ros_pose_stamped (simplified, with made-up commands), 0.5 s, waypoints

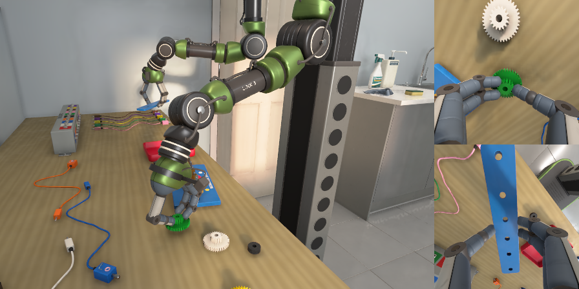R 424 -367 145, -2 1 -100, -77 64 2, 33, tips 0 -26 145, 12 24 146, -12 24 146. L 521 320 24, -9 -5 -99, 86 49 -11, 16, tips 0 17 129, 12 -16 130, -12 -16 130. Base. Camera 649 807 374, -38 -86 -33, -92 40 2
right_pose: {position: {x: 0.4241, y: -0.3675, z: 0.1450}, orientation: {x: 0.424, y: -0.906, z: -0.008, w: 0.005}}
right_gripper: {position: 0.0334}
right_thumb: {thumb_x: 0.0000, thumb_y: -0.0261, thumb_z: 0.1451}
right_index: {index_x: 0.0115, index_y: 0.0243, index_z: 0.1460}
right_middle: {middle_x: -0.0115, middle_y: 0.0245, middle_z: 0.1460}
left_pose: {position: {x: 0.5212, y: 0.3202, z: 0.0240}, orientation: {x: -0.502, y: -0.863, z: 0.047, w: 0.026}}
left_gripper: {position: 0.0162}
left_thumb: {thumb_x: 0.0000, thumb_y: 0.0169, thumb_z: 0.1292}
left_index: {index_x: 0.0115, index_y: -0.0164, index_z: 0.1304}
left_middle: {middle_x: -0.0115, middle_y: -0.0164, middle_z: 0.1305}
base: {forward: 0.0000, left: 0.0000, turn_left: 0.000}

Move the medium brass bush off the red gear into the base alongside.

right_pose: {position: {x: 0.4236, y: -0.3677, z: 0.1452}, orientation: {x: 0.424, y: -0.906, z: -0.008, w: 0.005}}
right_gripper: {position: 0.0190}
right_thumb: {thumb_x: 0.0000, thumb_y: -0.0045, thumb_z: 0.1373}
right_index: {index_x: 0.0115, index_y: 0.0081, index_z: 0.1409}
right_middle: {middle_x: -0.0115, middle_y: 0.0086, middle_z: 0.1413}
left_pose: {position: {x: 0.4721, y: 0.2325, z: 0.0940}, orientation: {x: -0.590, y: -0.806, z: 0.040, w: 0.026}}
left_gripper: {position: 0.0225}
left_thumb: {thumb_x: 0.0000, thumb_y: 0.0203, thumb_z: 0.1292}
left_index: {index_x: 0.0115, index_y: -0.0193, index_z: 0.1304}
left_middle: {middle_x: -0.0115, middle_y: -0.0194, middle_z: 0.1305}
base: {forward: 0.0000, left: 0.0002, turn_left: 0.000}
